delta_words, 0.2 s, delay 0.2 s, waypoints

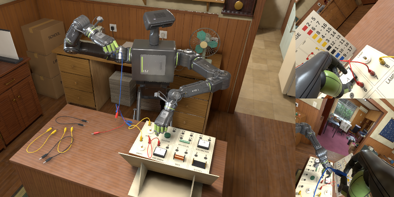R -161 529 1121, 38 92 -6, 74 -34 -58, 1, tips 18 35 107, 19 56 108, 6 45 63, -10 43 56, -22 41 51. L 76 914 968, -3 100 -5, 57 6 82, 12, tips 15 -28 125, 15 -66 126, 6 -44 74, -10 -40 66, -21 -39 60. Base. Camera 1827, 1 58 82, 100 -1 0

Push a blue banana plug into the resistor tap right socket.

R left 1 up 1 tipaway 0 close 1t501511495i503488491m500500500r500500500l500500500 L left 1 tipaway 0t500500500i500500500m500500500r500500499l500500500 B500500500
